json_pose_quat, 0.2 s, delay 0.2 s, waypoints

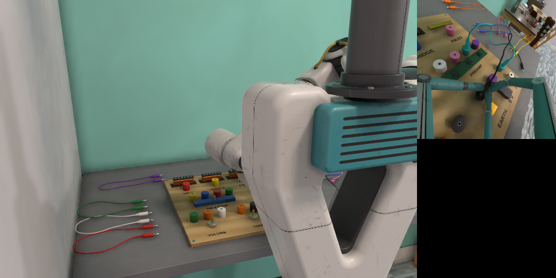R 498 -207 33, 18 -69 -70, -97 -26 0, 5, tips 0 -11 164, 5 7 165, -3 7 166. Base. Camera -292 259 516, 91 -28 -31, -29 -96 -1
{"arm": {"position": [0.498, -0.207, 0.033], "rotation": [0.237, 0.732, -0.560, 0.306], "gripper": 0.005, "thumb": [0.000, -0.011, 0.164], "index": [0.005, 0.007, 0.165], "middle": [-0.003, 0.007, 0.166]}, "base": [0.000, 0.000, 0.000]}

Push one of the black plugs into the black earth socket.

{"arm": {"position": [0.495, -0.195, 0.033], "rotation": [0.217, 0.744, -0.567, 0.279], "gripper": 0.000, "thumb": [0.000, 0.002, 0.157], "index": [-0.007, -0.004, 0.156], "middle": [0.007, -0.004, 0.156]}, "base": [0.000, 0.001, 0.000]}
